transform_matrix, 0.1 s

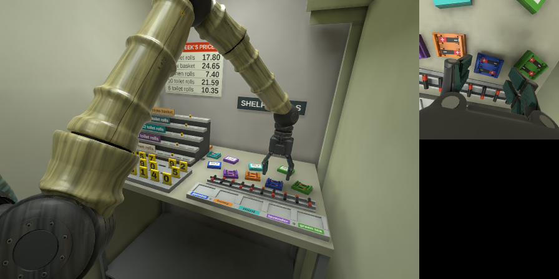R 381 -823 903, 0 0 -100, -66 -75 0, 76. Camera -212 -368 1249, 92 -26 -30, -26 -96 4
matrix: 0.747 -0.665 0.003 0.381 -0.665 -0.747 0.000 -0.823 0.003 -0.002 -1.000 0.903; gripper: 0.076

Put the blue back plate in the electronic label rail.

matrix: 0.758 -0.652 0.003 0.381 -0.652 -0.758 0.001 -0.822 0.002 -0.003 -1.000 0.880
